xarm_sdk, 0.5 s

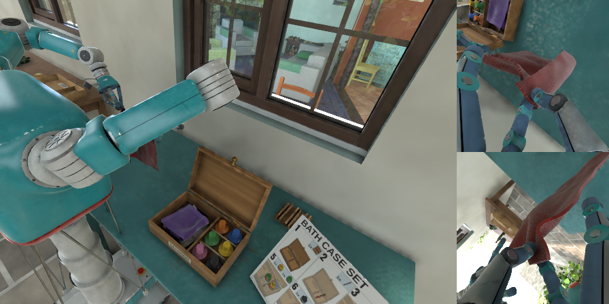R 389 -17 315, 6 77 -64, -100 7 -1, 0, tips 0 -4 125, 76 0 122, 0 10 125, -75 0 122. L 370 148 339, 1 -57 -82, -90 36 -26, 0, tips 0 6 125, 76 0 122, 0 -6 128, -76 0 122. Base. Camera -80 -699 811, 67 42 -61, 59 -80 10
right.set_servo_cartesian([388.6, -17.5, 314.9, -178.8, 50.3, -93.2])
right.set_gripper_position(3)
right.move_thumb(0.0, -3.6, 124.7)
right.move_index(75.6, 0.0, 122.1)
right.move_middle(0.0, 10.2, 125.5)
right.move_ring(-75.3, 0.0, 122.2)
left.set_servo_cartesian([370.1, 148.3, 339.4, -162.3, -30.7, -121.1])
left.set_gripper_position(0)
left.move_thumb(0.0, 6.3, 125.2)
left.move_index(75.7, 0.0, 121.6)
left.move_middle(0.0, -6.1, 127.7)
left.move_ring(-75.5, 0.0, 121.9)
base.move(0.0, 0.0, 0.0)

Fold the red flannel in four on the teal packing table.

right.set_servo_cartesian([384.5, -21.0, 336.3, -180.4, 45.1, -90.0])
right.set_gripper_position(0)
right.move_thumb(0.0, 22.8, 104.5)
right.move_index(75.5, 0.0, 122.2)
right.move_middle(0.0, -26.3, 95.6)
right.move_ring(-75.3, 0.0, 122.3)
left.set_servo_cartesian([368.9, 153.6, 337.5, -160.8, -29.5, -124.8])
left.move_thumb(0.0, -21.2, 105.4)
left.move_index(75.8, 0.0, 121.5)
left.move_middle(0.0, 34.8, 95.8)
left.move_ring(-75.5, 0.0, 121.7)
